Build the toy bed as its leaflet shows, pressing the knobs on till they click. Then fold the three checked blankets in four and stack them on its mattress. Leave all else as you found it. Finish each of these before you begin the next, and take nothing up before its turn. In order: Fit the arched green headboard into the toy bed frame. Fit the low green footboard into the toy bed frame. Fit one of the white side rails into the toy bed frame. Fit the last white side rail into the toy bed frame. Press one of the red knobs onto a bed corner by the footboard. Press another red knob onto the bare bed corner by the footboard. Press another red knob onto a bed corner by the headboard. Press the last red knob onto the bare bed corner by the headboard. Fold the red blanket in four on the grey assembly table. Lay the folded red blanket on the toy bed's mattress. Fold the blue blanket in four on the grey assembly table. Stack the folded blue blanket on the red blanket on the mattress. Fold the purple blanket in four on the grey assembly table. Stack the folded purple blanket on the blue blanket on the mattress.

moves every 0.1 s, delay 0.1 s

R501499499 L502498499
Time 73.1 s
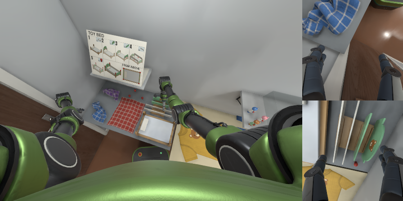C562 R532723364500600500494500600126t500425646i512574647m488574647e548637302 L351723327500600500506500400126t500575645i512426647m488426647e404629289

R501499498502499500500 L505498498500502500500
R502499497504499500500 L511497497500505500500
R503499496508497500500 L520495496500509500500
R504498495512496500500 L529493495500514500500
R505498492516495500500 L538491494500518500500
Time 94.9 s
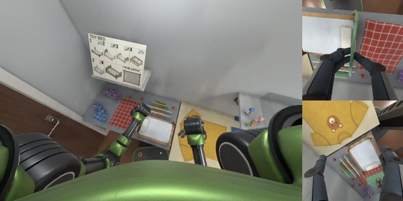C562 R561685297499600500430500429126t500425646i512574647m488574647e559640199 L474717323507600497406508532000t500508644i512491646m488491646e444655245

L500507500
L500508500500499499500
L500508499
L500506500
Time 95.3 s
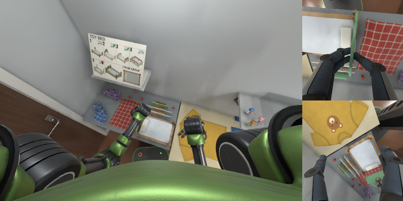C562 R561685297499600500430500429126t500425646i512574647m488574647e559640199 L474719323507600497406508532000t500508644i512491646m488491646e444655245

L500504499
hold
hold
Lt500479489
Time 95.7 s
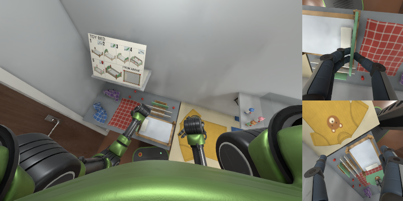C562 R561685297499600500430500429126t500425646i512574647m488574647e559640199 L474721324508600497405509531000t500508644i512491646m488491646e444655245

hold
hold
L499500500
hold
L498500499
L499500499
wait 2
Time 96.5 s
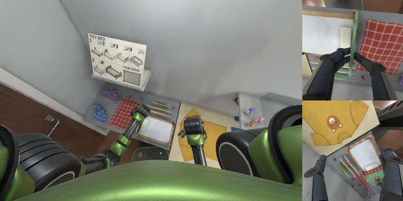C562 R561685297499600500430500429126t500425646i512574647m488574647e559640199 L474721323508600497405509531000t500508645i512491646m488491646e444655245

hold
L499500499
L499501499
L499502499
L499503499
L500503500
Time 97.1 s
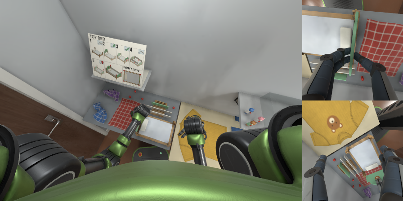C562 R561685297499600500430500429126t500425646i512574647m488574647e559640199 L474722323508600497405509531000t500508645i512491646m488491646e444655245

L500503500
L500502500
hold
hold
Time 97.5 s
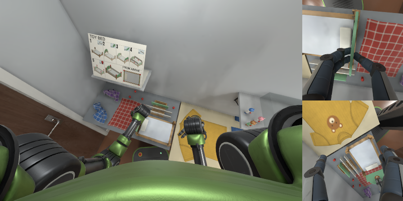C562 R561685297499600500430500429126t500425646i512574647m488574647e559640199 L474723323508600497405509531000t500508645i512491646m488491646e444655245

hold
L500502499
L500504499
L500506499499500501500
L500508500
L500511500
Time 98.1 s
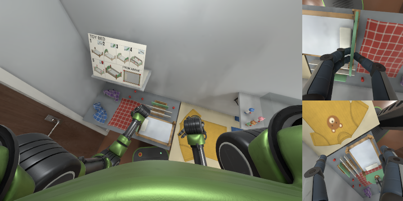C562 R561685297499600500430500429126t500425646i512574647m488574647e559640199 L474724323508600497405509531000t500508645i512491646m488491646e444655245

L501513500500500501500
L500514499
L500513499
L500514499
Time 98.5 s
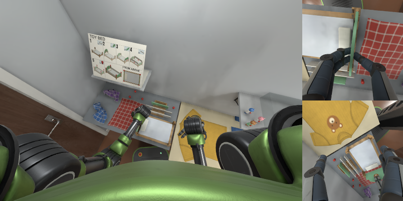C562 R561685297499600500430500429126t500425646i512574647m488574647e559640199 L474728324507600496405508531000t500508645i512491646m488491646e445654247

L500514499
L500514499
L500513500
L500512500
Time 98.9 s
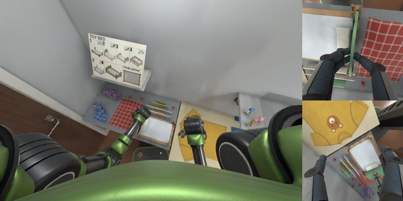C562 R561685297499600500430500429126t500425646i512574647m488574647e559640199 L474732323507600496405508531000t500508645i512491646m488491646e445654247

L500511500
L499509499
L499506499
hold
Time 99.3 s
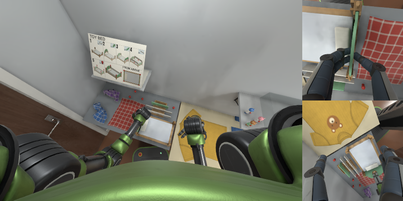C562 R561685297499600500430500429126t500425646i512574647m488574647e559640199 L474736324507600496405508531000t500508645i512491646m488491646e446654248

hold
L500501499
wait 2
Lt500484493i500517492m500517492
Lt500495498i500506498m500506498
Lt500501500i500499500m500499500
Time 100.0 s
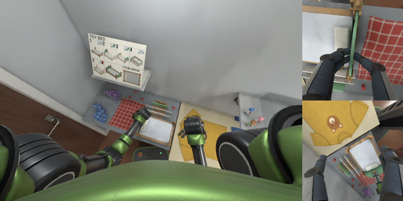C562 R561685297499600500430500429126t500425646i512574647m488574647e559640199 L474736324507600496405508531000t500508645i512491646m488491646e446654249

Lt500502500i500498500m500498500
Lt500503500i500497500m500497500
Lt500504500i500496500m500496500
Lt500513500i500488500m500488500
Lt500518500i500483500m500483500
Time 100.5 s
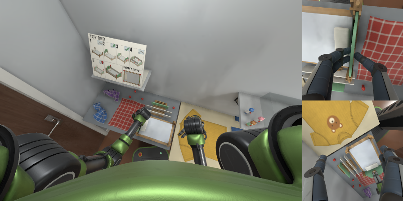C562 R561685297499600500430500429126t500425646i512574647m488574647e559640199 L474737323507600496405508531007t500512645i512488647m488488647e446654248

hold
hold
hold
hold
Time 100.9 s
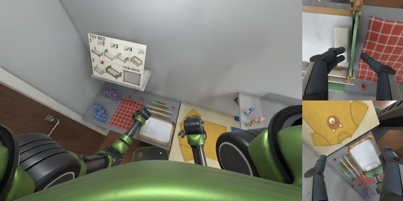C562 R561685297499600500430500429126t500425646i512574647m488574647e559640199 L474737323507600496405508531039t500529645i512473647m488473647e446654249

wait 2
R498502503500499499500t500508500i500492500m500492500 L499495500
R495506508500498499500t500512500i500488500m500488500 L499489500500500501500
R491511516500496500500t500511500i500489500m500489500 L499481500501500501500
R488515522500495500500t500510499i500490499m500490499 L499474499501500502500
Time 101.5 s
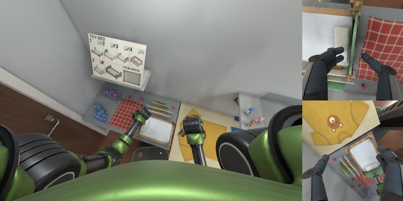C562 R560686298500600500431500428113t500434646i512564647m488564647e559640200 L474735324506600496405507531042t500530645i512471647m488471647e446654248

R485518528500494500500t500511500i500489500m500489500 L499467500502501502500
R483521531500493500500t500511500i500489500m500489500 L498463500
R482522534500493500500t500512500i500488500m500488500 L494463501501504502500
R481523535500493500500t500511500i500489500m500489500 L490466503501508502500
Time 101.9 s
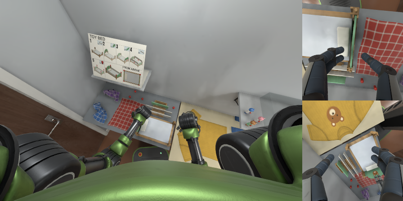C562 R556691307500600500436500424089t500446646i512552647m488552647e560645208 L473725324505600498405505532042t500530645i512471647m488471647e444655246

R481523535501493500500t500511500i500489500m500489500 L486474505501511502500
R480523534501493500500t500511500i500488500m500488500 L484481507501514501500
R481523534501493500500t500512500i500488500m500488500 L483488507501515501500
R481523534500493500500t500512500i500488500m500488500 L482491508501515501500
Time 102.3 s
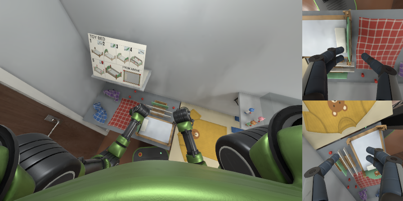C562 R550699318500600500441500419062t500460646i512539647m488539647e560649218 L469717325503600498410503543042t500530645i512471647m488471647e443655243

R481523535500492500500t500505500i500497500m500497500 L482493508501515501500
R481523535500492501500t500511497i500491498m500491498 L482493508501515500500
R481524535501493501500t500504500i500496500m500496500 L482494507500516500500
R481523535501493501500t500511497i500491498m500491498 L482494507500516500500
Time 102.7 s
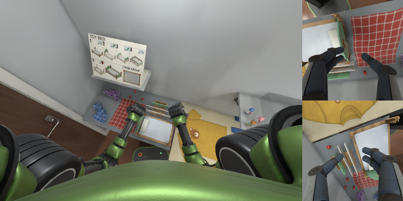C562 R545706328500600500448500414042t500471645i512530646m488530646e558652229 L464715328502600499418503557042t500530645i512471647m488471647e442655241

R481523534501493500500t500524492i500481495m500481495 L482493507501515501500
R481523534500493500500t500506499i500495499m500495499 L482493507501515501500
R481524534500493500500t500493503i500504502m500504502 L481493507501515501500
R482524534500494500500 L481493507501515501500
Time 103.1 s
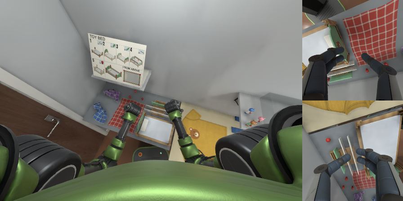C562 R539713339500600500455500411015t500485641i512518644m488518644e556654239 L459713331501600499428502569042t500530645i512471647m488471647e441654238

R482524534501495500500 L482493508501516500500
R482524534501495500500 L482493508501516500500
R482525534501495500500 L482493508501516500500
R482525534501495500500 L482493507501515501500
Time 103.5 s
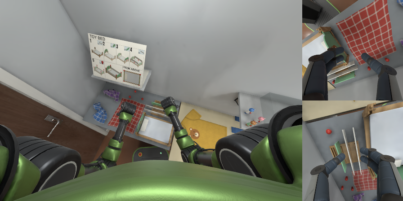C562 R534721350500600500460500408036t500473646i512526647m488526647e553655251 L453711333501600499441502580042t500530645i512471647m488471647e441654236

R482525533500496500500 L482493507501515501500
R483525533500496500500 L482493507501515501500
R483525533 L482493507501515500500
R483524533501497501500 L482494507501515500500
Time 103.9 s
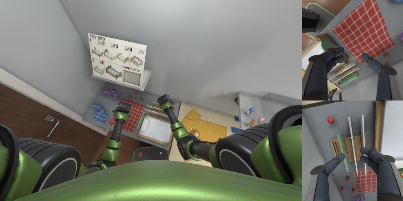C562 R528729361500600500464500407036t500473646i512526647m488526647e549653263 L448709336500600500454500589042t500530645i512471647m488471647e441654235

R484522530501497501500 L484494507501514500500
R486519526501497501500 L486495506501512500500
R489515520 L489495504500510500500
R492511515500498500500 L492496503500507500500
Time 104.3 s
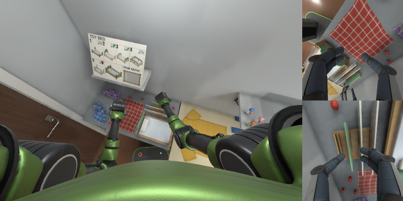C562 R523736370500600500467500406036t500473646i512526647m488526647e544650275 L443708338500600500468500595042t500530645i512471647m488471647e442654235

R495506509
hold
hold
L500499499
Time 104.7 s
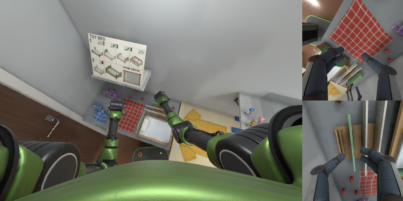C562 R522739373500600500468500405036t500473646i512526647m488526647e542648281 L441707339500600500472500596042t500530645i512471647m488471647e443654235

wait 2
R501504499
R501510499
R501518499
R500524499
